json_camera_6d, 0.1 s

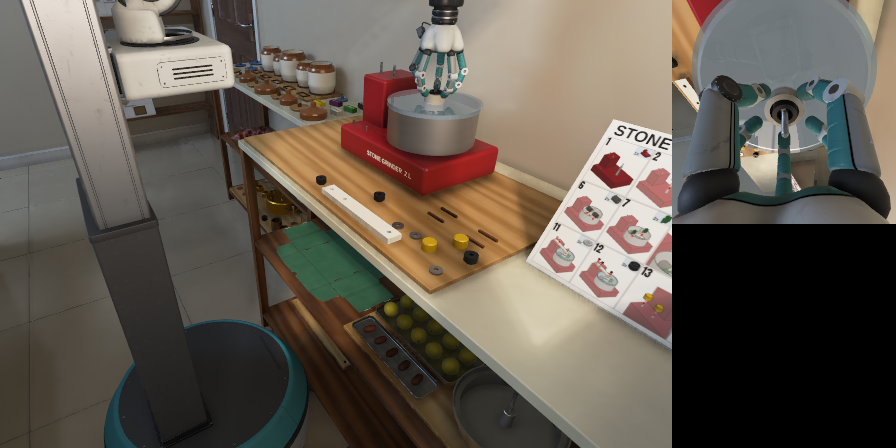R 252 -341 1069, 0 85 53, 83 30 -48, 60, tips 0 -38 146, 36 -12 146, 22 30 146, -22 31 147, -36 -12 146. Base. Camera 1347, 0 -85 -53
{"arm": {"position": [0.252, -0.341, 1.069], "rotation": [0.561, -0.436, 0.703, 0.828, 0.295, -0.477], "gripper": 0.060, "thumb": [0.000, -0.038, 0.146], "index": [0.036, -0.012, 0.146], "middle": [0.022, 0.030, 0.146], "ring": [-0.022, 0.031, 0.147], "little": [-0.036, -0.012, 0.146]}, "base": [0.000, 0.000, 0.000]}

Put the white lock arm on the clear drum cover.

{"arm": {"position": [0.251, -0.354, 1.061], "rotation": [0.561, -0.436, 0.704, 0.828, 0.296, -0.477], "gripper": 0.060, "thumb": [0.000, -0.038, 0.146], "index": [0.035, -0.011, 0.146], "middle": [0.022, 0.030, 0.146], "ring": [-0.022, 0.031, 0.147], "little": [-0.035, -0.011, 0.146]}, "base": [0.000, 0.000, 0.000]}
